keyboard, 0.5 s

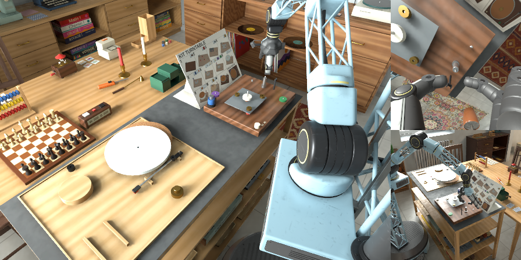R 368 736 1284, 0 100 0, 16 0 99, 34, tips 0 -30 158, 30 122 159, 0 27 160, -30 125 157. Base. Camera 1709, -1 67 74, 100 1 0

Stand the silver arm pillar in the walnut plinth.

> a2 f20 z2 middle 0 1 0
